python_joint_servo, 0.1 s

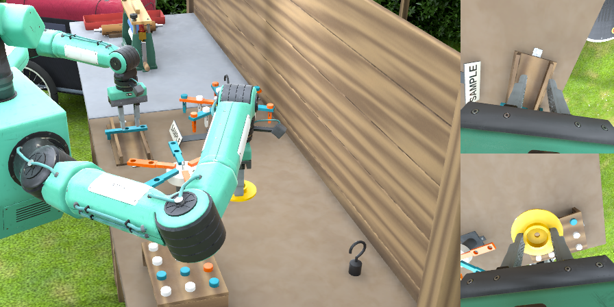R joints 132 76 -114 121 -74 99 -106, 439 -393 259, 2 0 -100, -50 -87 -1, 42. L joints 94 55 -91 121 92 -89 -39, 490 236 142, 1 -1 -100, -97 25 -1, 34. Torso joints 594. Base. Camera -304 -1392 1038, 51 71 -49, 81 -58 1
right.servo_j([2.300, 1.333, -1.989, 2.120, -1.288, 1.721, -1.848])
right.gripper.move(0.042)
left.servo_j([1.635, 0.965, -1.597, 2.111, 1.613, -1.560, -0.679])
left.gripper.move(0.034)
torso.move(0.594)
base.move(0.000, 0.000, 0.000)

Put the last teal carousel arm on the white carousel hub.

right.servo_j([2.303, 1.331, -1.986, 2.117, -1.284, 1.726, -1.848])
right.gripper.move(0.032)
left.servo_j([1.655, 1.076, -1.615, 2.093, 1.620, -1.569, -0.355])
torso.move(0.591)
